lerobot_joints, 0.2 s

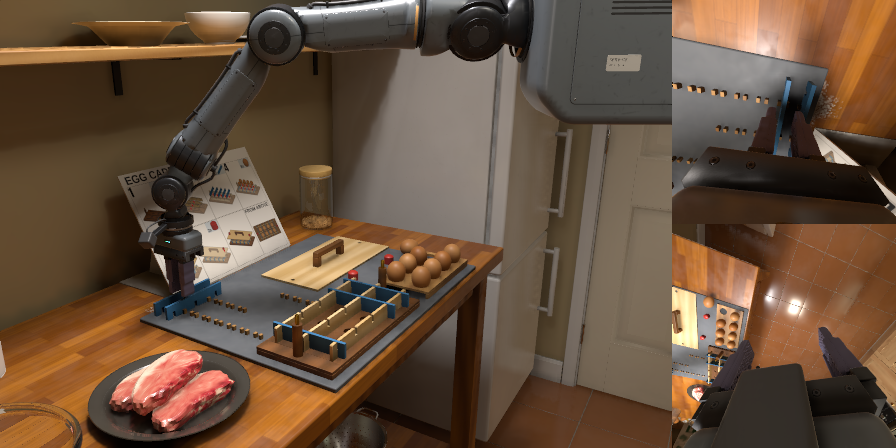R joints 153 4 -134 116 -29 43 -159, 391 -27 444, 0 0 -100, 0 -100 0, 94. L joints 22 93 -106 60 -7 32 56, 58 809 65, 0 1 -100, 49 87 1, 24. Torso joints 773. Base. Camera -1049 419 559, 95 6 -30, 6 -100 -1
{"right_j1.pos": 153.3, "right_j2.pos": 3.6, "right_j3.pos": -134.3, "right_j4.pos": 116.2, "right_j5.pos": -29.4, "right_j6.pos": 42.7, "right_j7.pos": -159.3, "right_grip.pos": 100, "left_j1.pos": 22.1, "left_j2.pos": 92.6, "left_j3.pos": -105.8, "left_j4.pos": 60.0, "left_j5.pos": -7.4, "left_j6.pos": 32.0, "left_j7.pos": 55.7, "left_grip.pos": 26, "t1.pos": 773.3, "forward.pos": 0.0, "left.pos": 0.0, "turn_left.pos": 0.0}

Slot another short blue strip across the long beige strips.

{"right_j1.pos": 153.3, "right_j2.pos": 3.6, "right_j3.pos": -134.3, "right_j4.pos": 116.3, "right_j5.pos": -29.4, "right_j6.pos": 42.7, "right_j7.pos": -159.3, "right_grip.pos": 100, "left_j1.pos": 22.1, "left_j2.pos": 92.7, "left_j3.pos": -105.9, "left_j4.pos": 60.1, "left_j5.pos": -7.3, "left_j6.pos": 31.9, "left_j7.pos": 55.8, "left_grip.pos": 26, "t1.pos": 773.2, "forward.pos": 1.6, "left.pos": 3.2, "turn_left.pos": 0.0}
